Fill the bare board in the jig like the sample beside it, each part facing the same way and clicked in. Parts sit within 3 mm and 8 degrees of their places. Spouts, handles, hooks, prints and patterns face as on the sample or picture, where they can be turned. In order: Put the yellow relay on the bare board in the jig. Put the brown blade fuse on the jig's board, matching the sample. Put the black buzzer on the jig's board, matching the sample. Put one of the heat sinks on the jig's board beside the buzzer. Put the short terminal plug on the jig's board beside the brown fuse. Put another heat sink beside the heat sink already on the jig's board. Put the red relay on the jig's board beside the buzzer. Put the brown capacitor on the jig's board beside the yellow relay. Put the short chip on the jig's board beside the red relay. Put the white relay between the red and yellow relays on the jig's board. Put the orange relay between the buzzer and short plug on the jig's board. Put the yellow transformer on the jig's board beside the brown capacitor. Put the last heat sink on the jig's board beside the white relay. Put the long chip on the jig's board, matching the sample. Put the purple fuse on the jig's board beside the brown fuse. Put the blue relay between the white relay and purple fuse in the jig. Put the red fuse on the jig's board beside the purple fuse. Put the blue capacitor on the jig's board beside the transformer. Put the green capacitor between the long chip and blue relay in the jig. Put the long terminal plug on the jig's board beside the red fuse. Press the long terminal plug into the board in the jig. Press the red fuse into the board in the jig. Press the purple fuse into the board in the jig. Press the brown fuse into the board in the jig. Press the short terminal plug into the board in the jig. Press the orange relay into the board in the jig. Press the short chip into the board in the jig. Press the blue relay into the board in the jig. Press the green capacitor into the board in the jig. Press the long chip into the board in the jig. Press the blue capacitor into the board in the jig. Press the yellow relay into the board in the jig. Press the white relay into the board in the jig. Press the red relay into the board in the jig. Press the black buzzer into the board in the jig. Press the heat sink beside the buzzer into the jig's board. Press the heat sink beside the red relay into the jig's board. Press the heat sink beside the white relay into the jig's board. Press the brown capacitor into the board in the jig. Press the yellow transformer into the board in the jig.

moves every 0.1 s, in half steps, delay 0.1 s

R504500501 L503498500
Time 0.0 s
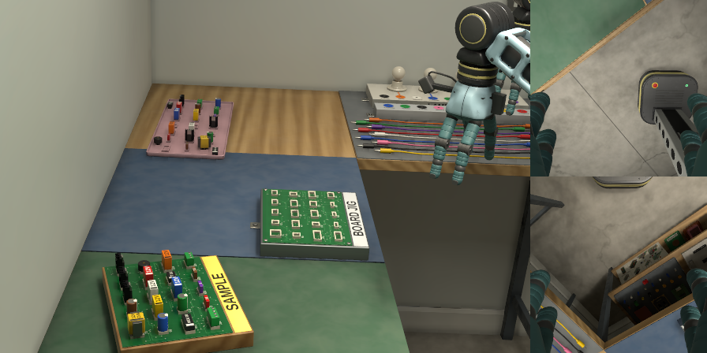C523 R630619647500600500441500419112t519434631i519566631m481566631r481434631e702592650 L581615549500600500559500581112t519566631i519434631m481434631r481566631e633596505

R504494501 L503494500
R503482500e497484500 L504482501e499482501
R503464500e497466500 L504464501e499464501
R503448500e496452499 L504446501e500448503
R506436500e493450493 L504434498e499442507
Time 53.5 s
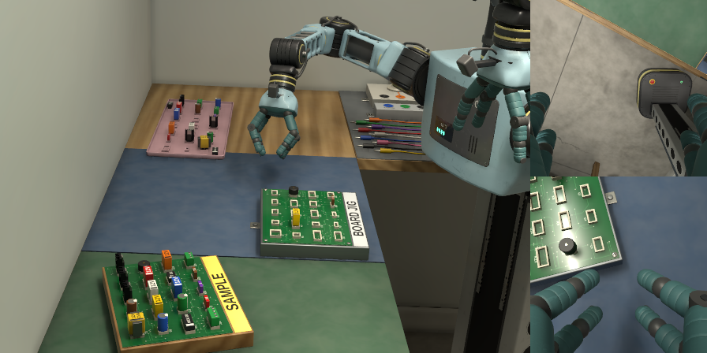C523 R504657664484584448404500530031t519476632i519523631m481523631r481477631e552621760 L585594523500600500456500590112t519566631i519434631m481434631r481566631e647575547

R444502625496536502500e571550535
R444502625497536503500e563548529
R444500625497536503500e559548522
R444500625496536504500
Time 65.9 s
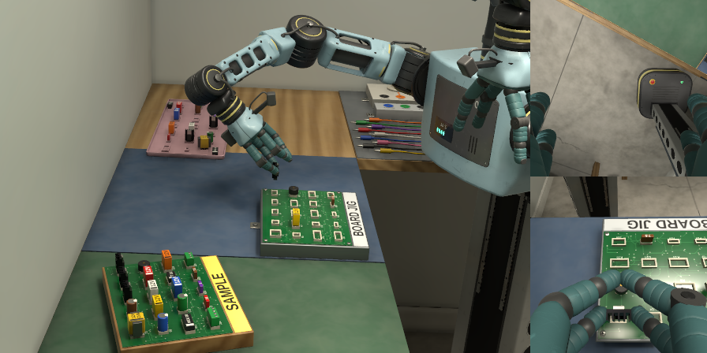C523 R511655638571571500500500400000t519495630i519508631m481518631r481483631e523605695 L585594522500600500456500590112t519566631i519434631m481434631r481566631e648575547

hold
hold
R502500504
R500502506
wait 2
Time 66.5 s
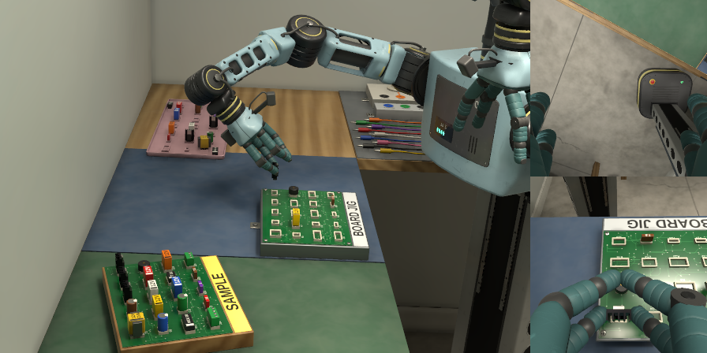C523 R511655639571571500500500400000t519495630i519508631m481518631r481483631e523606696 L585594522500600500456500590112t519566631i519434631m481434631r481566631e648575547

hold
R504512501501498499500
R504526501503498500500
R504538501503498500500
R501540501
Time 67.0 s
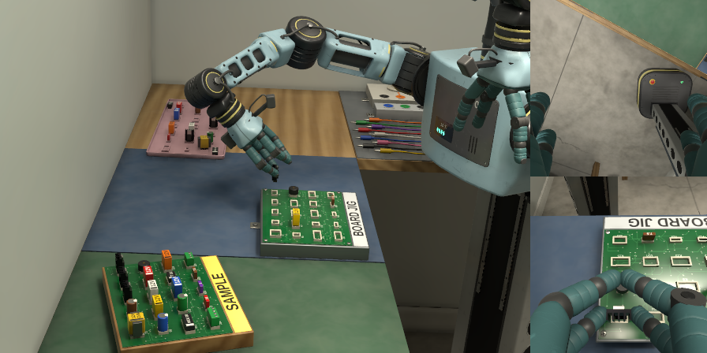C523 R511658639571570501501501400000t519495630i519508631m481518631r481483631e522607695 L585594522500600500456500590112t519566631i519434631m481434631r481566631e648575547

R501532501
R501522501
R503512503
R503508503
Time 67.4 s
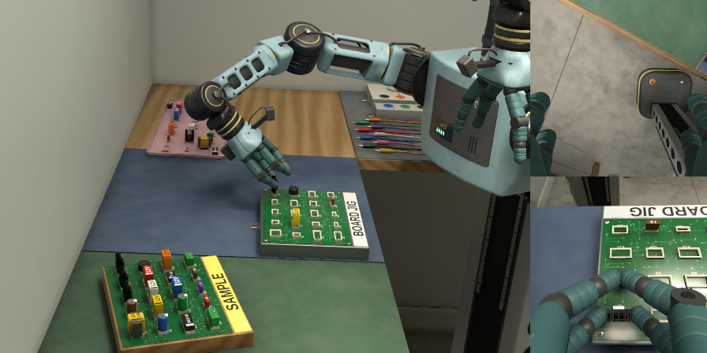C523 R511663638571570502501502400000t519495630i519508631m481517631r481483631e522609694 L585594522500600500456500590112t519566631i519434631m481434631r481566631e648575547

hold
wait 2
Rt500501499i500498499m500497499
Rt500494500i500504500m500499500r500501499
Rt500486501i500511501m500503501r500497500
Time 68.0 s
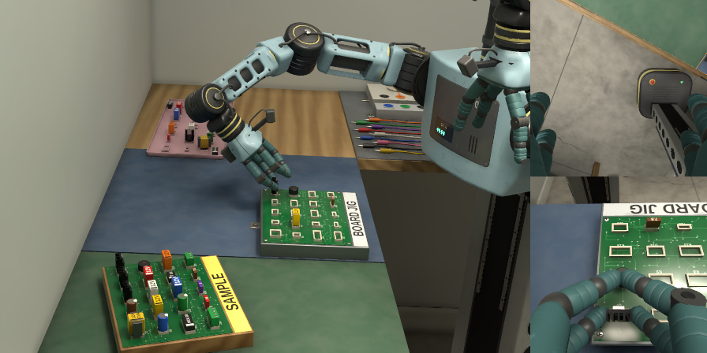C523 R511664638571571502501501400000t519495630i519508631m481517631r481483631e522610694 L585594522500600500456500590112t519566631i519434631m481434631r481566631e648575547

Rt500485501i500513501r500496500
Rm500503500
Ri500504500
hold
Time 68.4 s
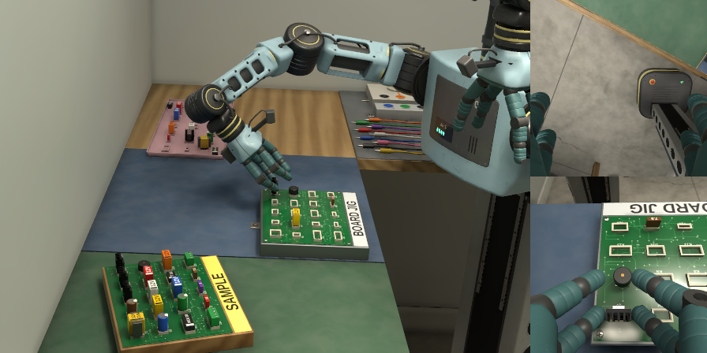C523 R511664638571570502501502400025t519479631i519521631m481520631r481479631e522610694 L585594522500600500456500590112t519566631i519434631m481434631r481566631e648575547

hold
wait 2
R501488501
R501470501
R499450516499496501500
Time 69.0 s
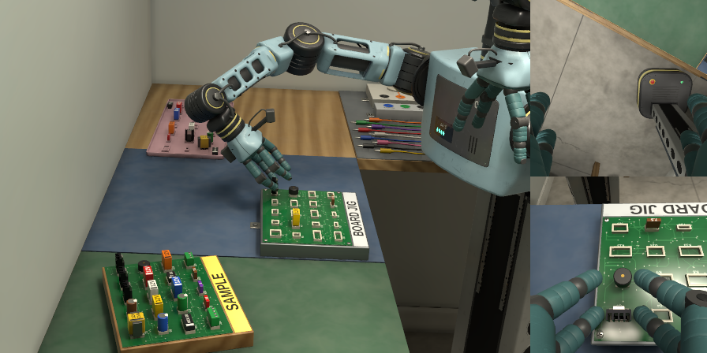C523 R511662638571570502501502400026t519479631i519521631m481521631r481479631e522609694 L585594522500600500456500590112t519566631i519434631m481434631r481566631e648575547

R496434540500490503500
R490436573500480508500
R487452602499472516500e512454563
R482472622497466524500
